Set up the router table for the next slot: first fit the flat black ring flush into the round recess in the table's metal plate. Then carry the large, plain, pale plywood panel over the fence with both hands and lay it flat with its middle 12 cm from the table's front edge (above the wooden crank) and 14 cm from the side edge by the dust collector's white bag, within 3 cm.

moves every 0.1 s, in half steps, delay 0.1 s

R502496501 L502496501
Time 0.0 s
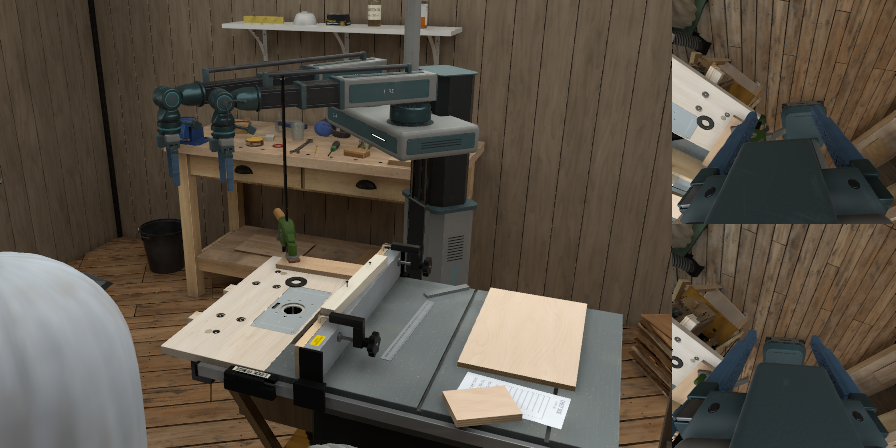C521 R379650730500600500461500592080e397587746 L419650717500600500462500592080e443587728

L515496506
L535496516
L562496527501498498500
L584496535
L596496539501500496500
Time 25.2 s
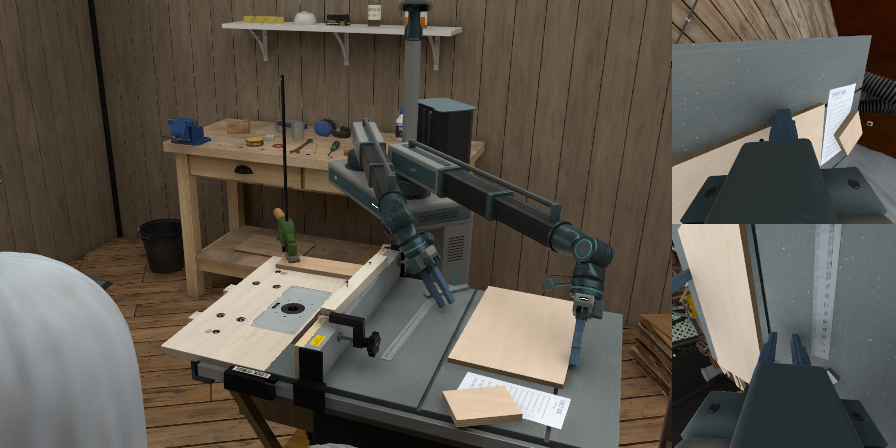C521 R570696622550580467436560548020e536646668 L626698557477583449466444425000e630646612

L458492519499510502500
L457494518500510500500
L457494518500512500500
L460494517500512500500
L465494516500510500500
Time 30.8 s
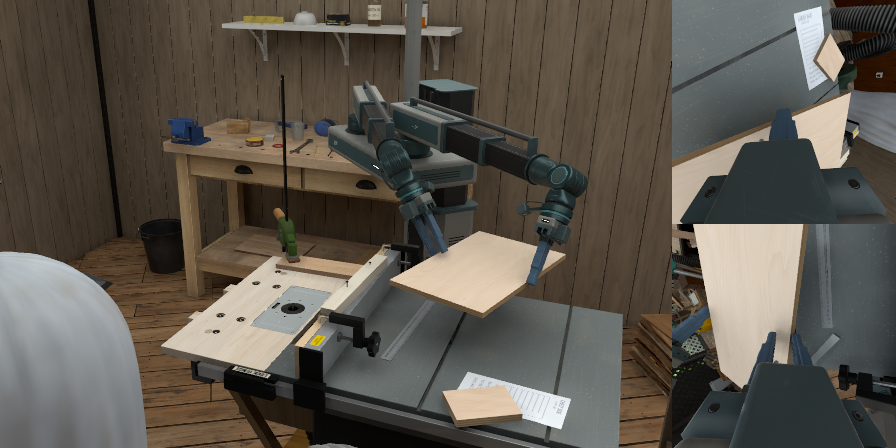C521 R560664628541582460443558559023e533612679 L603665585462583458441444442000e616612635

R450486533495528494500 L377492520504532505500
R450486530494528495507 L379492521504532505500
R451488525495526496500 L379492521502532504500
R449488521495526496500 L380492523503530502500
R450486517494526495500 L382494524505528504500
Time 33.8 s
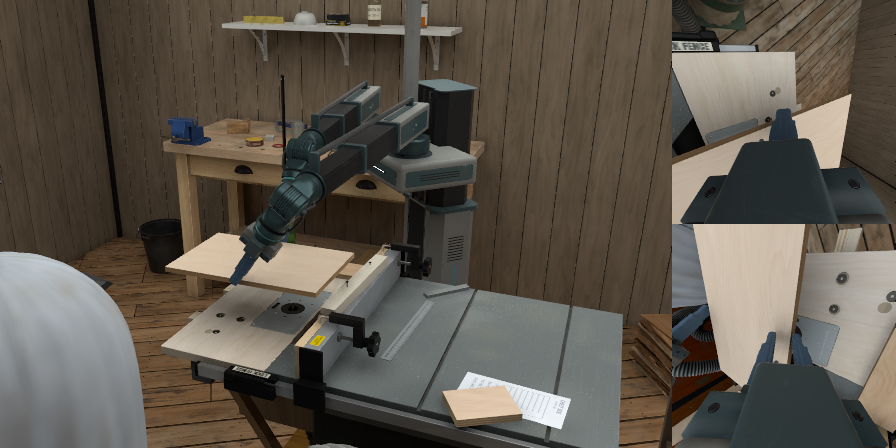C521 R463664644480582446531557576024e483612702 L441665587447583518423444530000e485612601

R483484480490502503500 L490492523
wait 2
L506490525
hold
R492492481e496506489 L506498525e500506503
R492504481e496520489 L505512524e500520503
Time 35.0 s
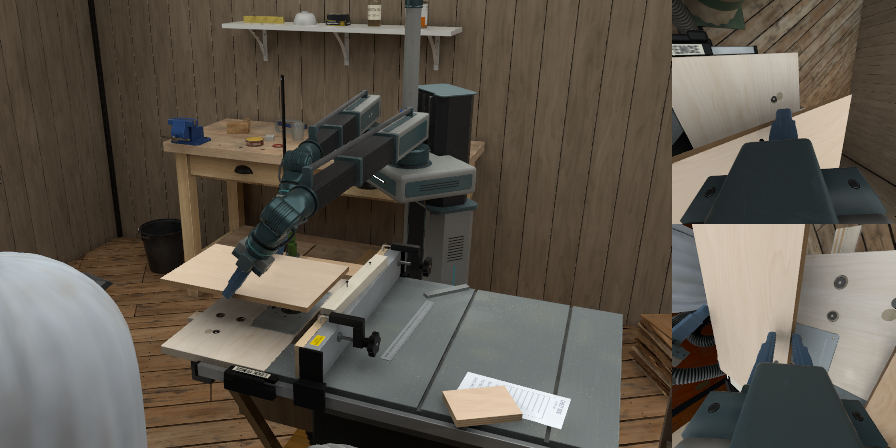C521 R461674643480582447532557576023e481622701 L438674587447583518423444531000e481622600

R493538482e495544486 L506546525e498544503
R493536482e496544489 L506544525e500544503
R493536482e496544489 L508544523e500544503
R492536481e496544489 L506544522e499544502
R492534481e496544489 L506540522e500544503
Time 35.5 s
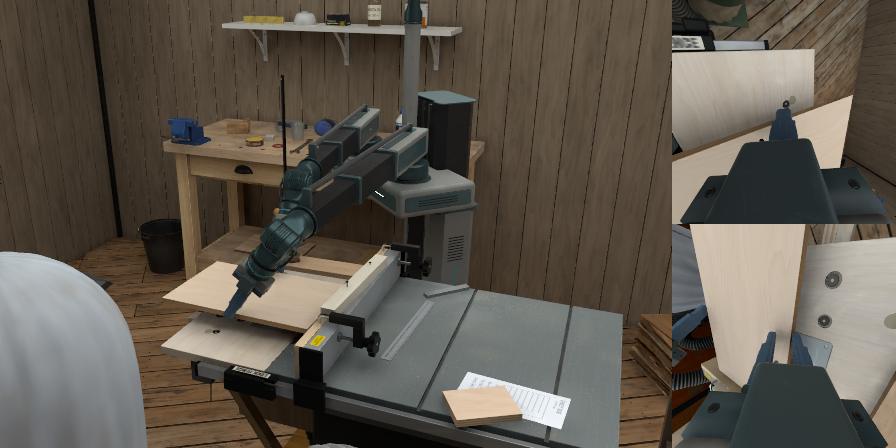C521 R462688643480583448532556576023e481637700 L438688587448583518423445531000e481637600

R493524482e498544496 L506532525e504544501
R493508482489500504500e498528496 L506516525e506528502
L506500525
hold
hold
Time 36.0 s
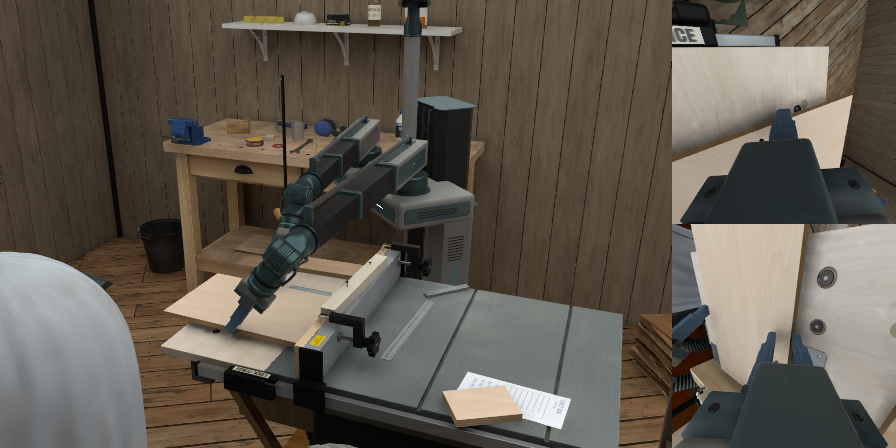C521 R462695643479582447532557576024e481643701 L438695587447583518424444531000e481643600

hold
L506500525502504494500
L508506523501504488500
R492484484 L505508524501504486500
R492484481 L504506521501504488500
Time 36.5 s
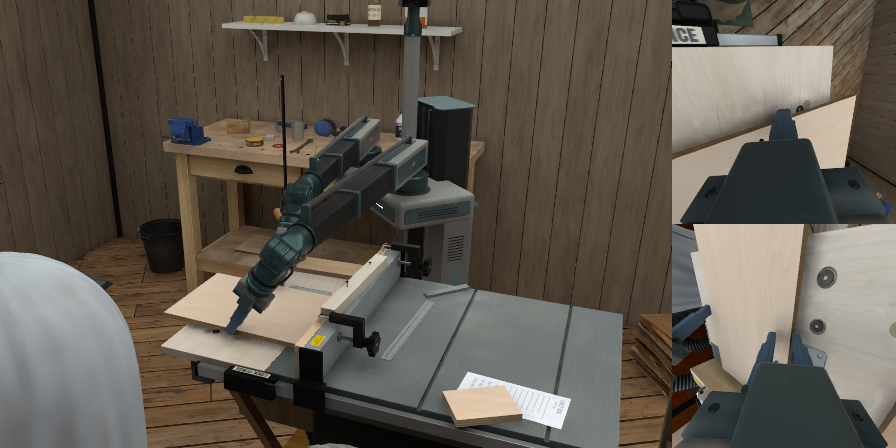C521 R462695643479582447532557576023e481643701 L438697587450585517421448532000e480643601

R486484469 L500502507495504494500
R481484456 L496498492488504499500
R479486449 L491496486484504501500
R477486448 L489496484483502502500
R474486448 L486496485483502500500
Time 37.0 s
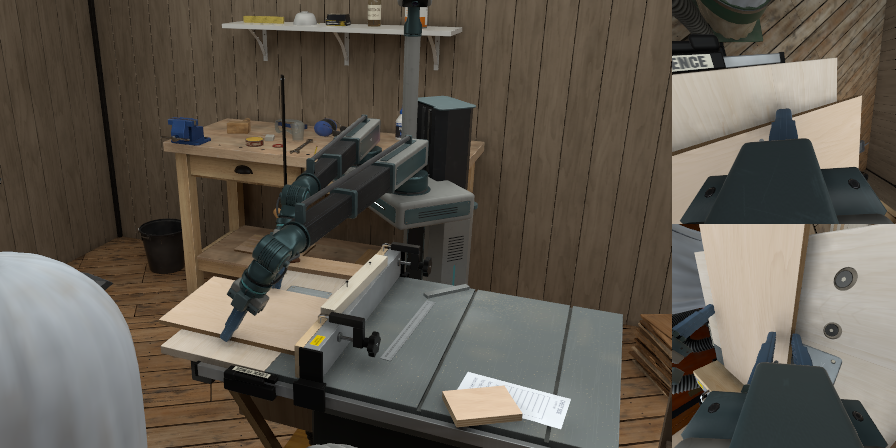C521 R459694638479582447532557575023e479643696 L436698582452588505420454539000e476643602

R474486448 L486498485484502498500
R474486448 L485500484482500497500
R475486446 L486500482482498494500
R473486447 L486502482480496490500
R474488448 L485502484480496487500
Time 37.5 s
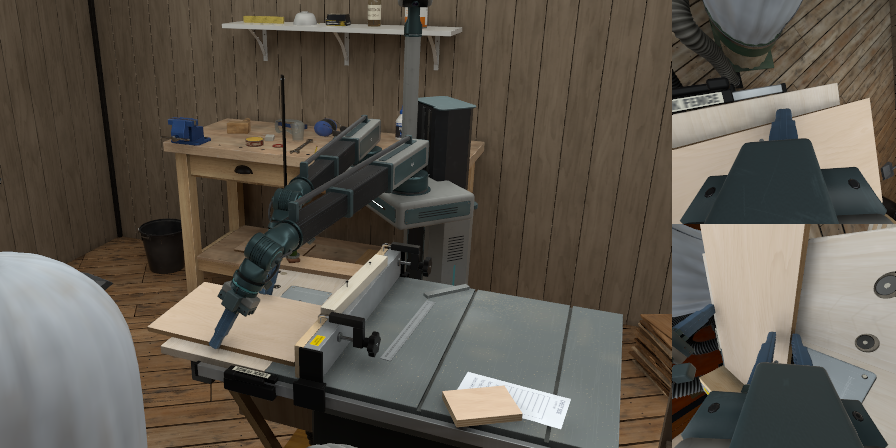C521 R454694628479582446532558575023e474643685 L431698572454587484418465546000e470643604

R480496460497500500500 L492502497489498492500
R488502473503500500500 L497502508
R494502485504498498500 L501500508501502496500
R496500492501498498500 L499498504496500495500
R498496499500500500500 L497496498492500497500
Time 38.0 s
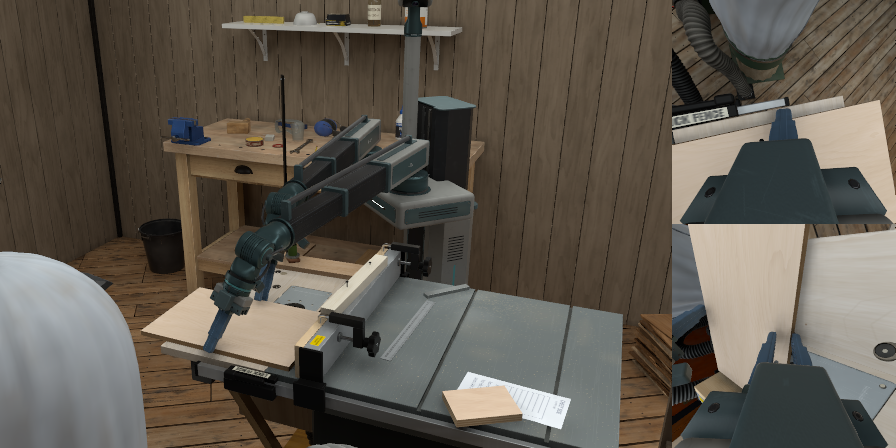C521 R452696625481585451533552579022e471643680 L429698569457587476416472547000e467643606

R502494507 L494494495492500497500
R504494508 L496494495
hold
hold
hold
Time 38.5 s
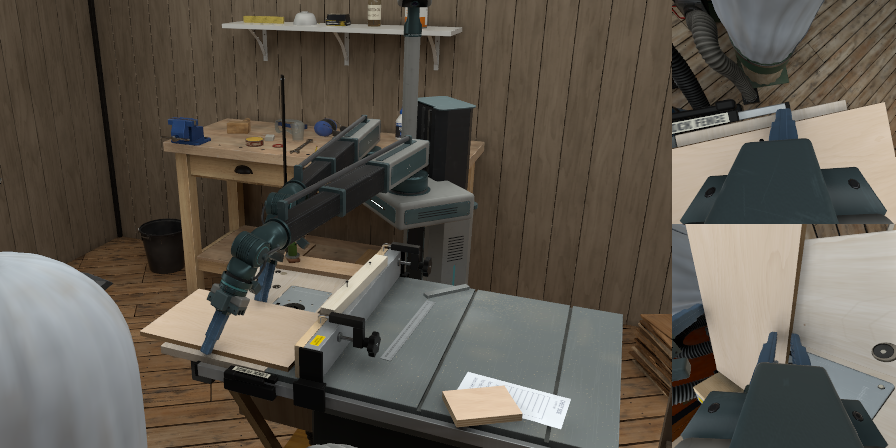C521 R453697626481585451533552578020e472643681 L428698567459587472416475548000e465643607

L500492503
hold
R502490504 L500490503
R500480503e498484499 L500478503e500484500
R500464503e498468499 L500462503e500468500
R500448503e499460502 L500446503e503460502
R502438504e502454507 L500436503e506454505
R500438503e502456504 L503436502500498500500e508456503
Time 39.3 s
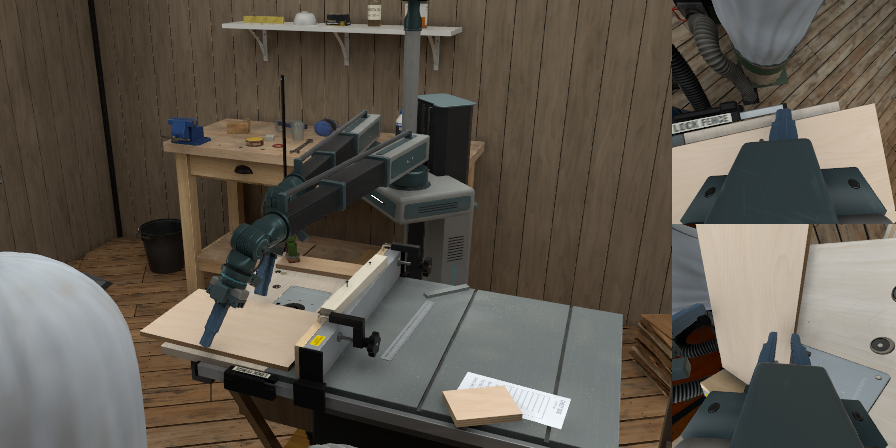C521 R453691626481585451533553578020e472637681 L428692567459587472416475548000e466637608

R502438501e502456501 L503436502e506456502
R502442501e500456500 L502440501e503456500
R502442501e498456499 L500440503e500456497
R500450503e496456495 L500448503e496456495
R500462503e496462492 L500460503e493462492
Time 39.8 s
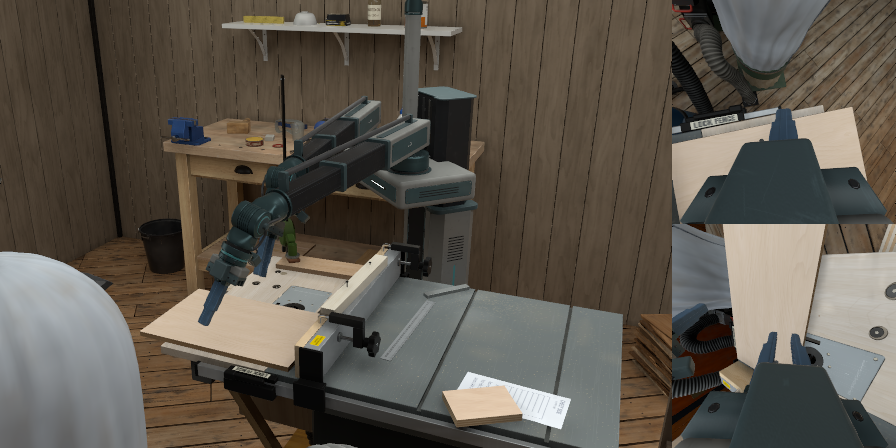C521 R453678626480584450533554577020e472624682 L428679567458586471416474547000e466624608

hold
hold
hold
hold
R502494504
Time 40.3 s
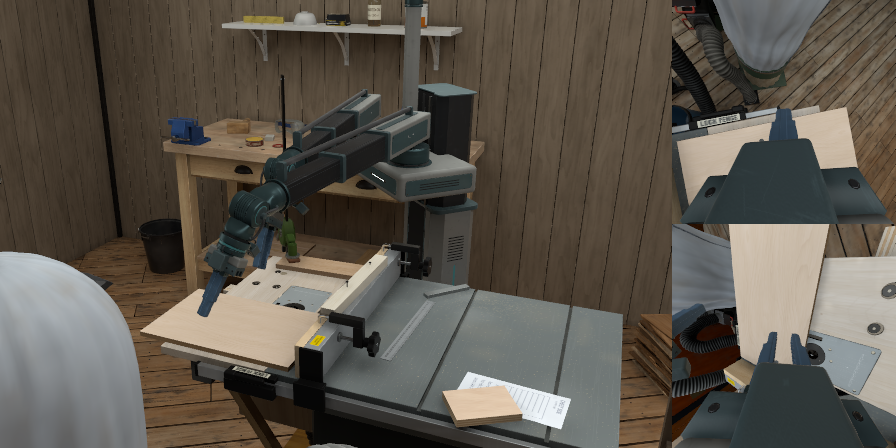C521 R453673626481585451533552578020e471620681 L428675567459587472415475547000e466620608

R502494504500500500540 L500494503500500500540
R500494503500500500540 L500494503500500500540
R502494501500500500540 L500494503500500500540
R502494501500500500540 L502494501500500500540
R500494503500500500540 L502492501500500500540
R500494503500500500540 L500492503500500500540
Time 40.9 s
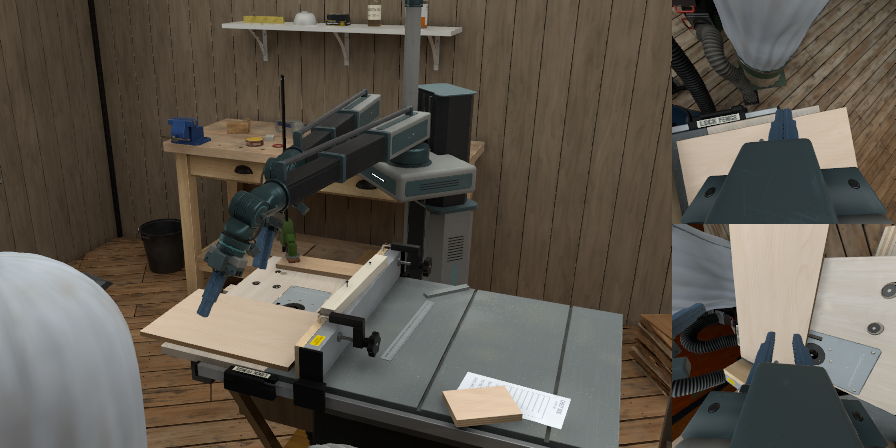C521 R453673626481585451533553578033e472620681 L428675567459587472415475547006e465620608

R500496503500500500533 L502494504500500500540
L502494504500500500540
L502494501499500502531
hold
hold
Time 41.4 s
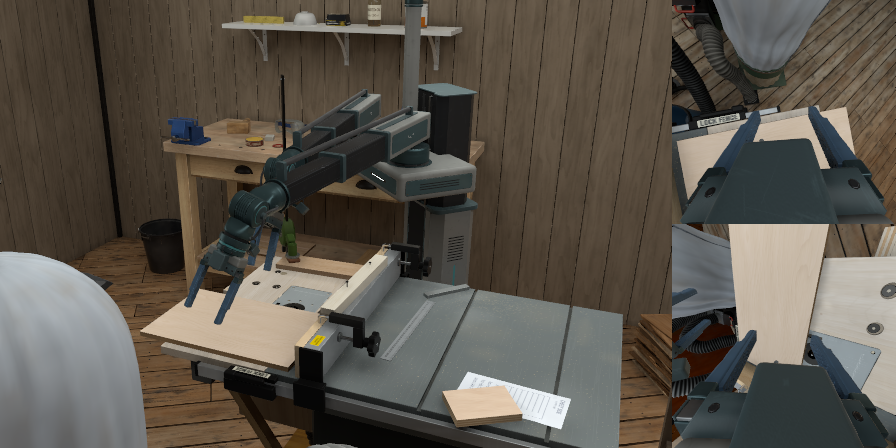C521 R453673626481585451533552579080e471620681 L428675567459587472415475547078e466620608

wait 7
L501494506
hold
L500494503
hold
hold
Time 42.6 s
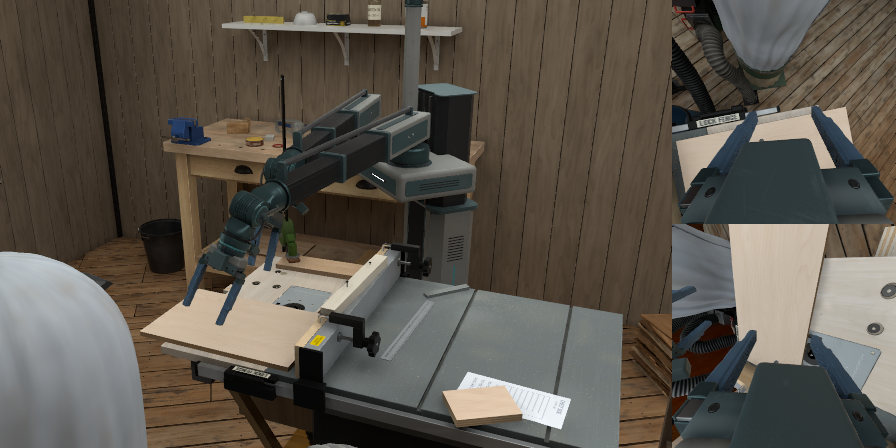C521 R453674626481585451533552578080e472620681 L428675568459587472415475547080e466620608

hold
hold
hold
hold
hold
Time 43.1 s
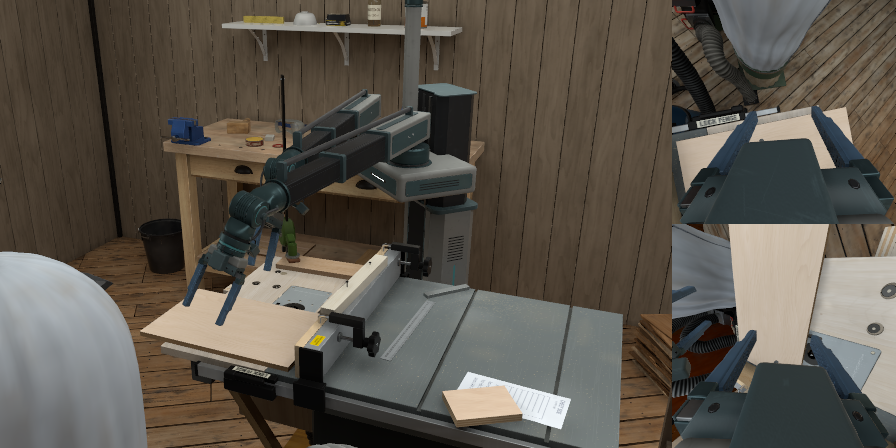C521 R453674626481585451533552578080e472620681 L428675567459587472415475547080e466620608

hold
hold
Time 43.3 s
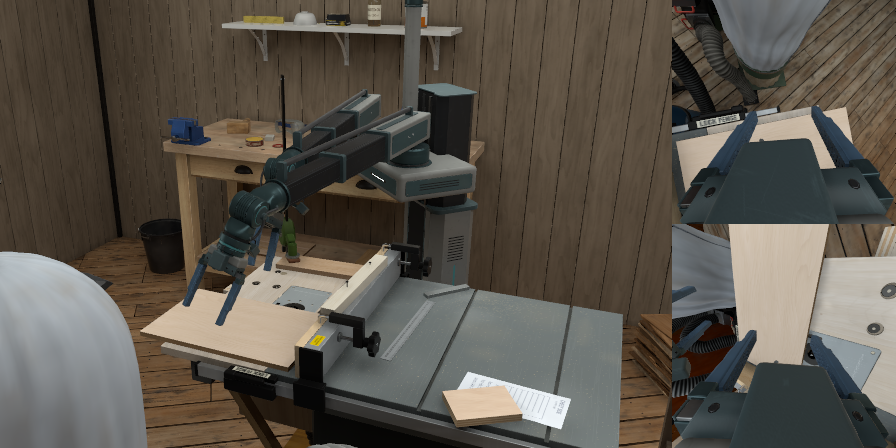C521 R453674626481585451533552578080e472620681 L428675567459587472415475547080e466620608

hold
hold
hold
hold
hold
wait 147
done
